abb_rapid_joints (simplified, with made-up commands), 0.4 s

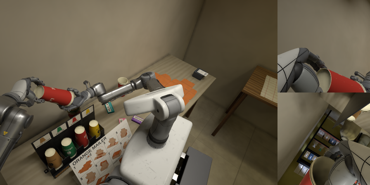R joints 43 60 -65 108 18 32 -130, 609 -80 471, 17 68 71, 8 71 -70, 80, tips 11 3 134, 25 98 135, 7 100 136, -10 99 132. L joints 63 54 -35 122 73 -50 45, 616 24 584, 4 -60 -80, -70 55 -45, 60, tips 12 -11 134, 25 -87 136, 7 -87 135, -11 -44 71. Torso joints 883. Base. Camera 17 325 1164, 28 -67 -69, -87 -48 12
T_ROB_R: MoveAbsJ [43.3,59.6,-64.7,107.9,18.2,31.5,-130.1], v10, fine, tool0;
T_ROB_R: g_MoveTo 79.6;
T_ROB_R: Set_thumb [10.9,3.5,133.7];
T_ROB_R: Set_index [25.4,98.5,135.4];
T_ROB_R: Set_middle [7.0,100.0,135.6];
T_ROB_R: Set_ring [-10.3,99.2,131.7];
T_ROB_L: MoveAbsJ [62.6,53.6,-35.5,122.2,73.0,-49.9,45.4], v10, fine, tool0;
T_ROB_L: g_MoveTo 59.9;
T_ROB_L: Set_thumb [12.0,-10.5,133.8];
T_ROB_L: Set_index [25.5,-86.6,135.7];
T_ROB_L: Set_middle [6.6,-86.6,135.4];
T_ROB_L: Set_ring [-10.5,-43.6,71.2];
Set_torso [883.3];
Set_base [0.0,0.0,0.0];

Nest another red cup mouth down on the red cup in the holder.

T_ROB_R: MoveAbsJ [43.2,59.6,-64.7,107.9,18.2,31.5,-130.0], v10, fine, tool0;
T_ROB_R: g_MoveTo 64.4;
T_ROB_R: Set_thumb [6.8,10.1,133.8];
T_ROB_R: Set_index [25.3,95.3,136.4];
T_ROB_R: Set_middle [7.0,96.4,135.6];
T_ROB_R: Set_ring [-11.1,98.8,131.8];
T_ROB_L: MoveAbsJ [62.6,53.5,-35.5,122.3,72.8,-49.9,45.5], v10, fine, tool0;
T_ROB_L: g_MoveTo 44.3;
T_ROB_L: Set_thumb [12.0,-18.0,133.9];
T_ROB_L: Set_index [25.5,-83.9,134.7];
T_ROB_L: Set_middle [6.7,-84.0,134.5];
T_ROB_L: Set_ring [-10.5,-43.6,68.2];
Set_base [0.0,0.1,0.0];
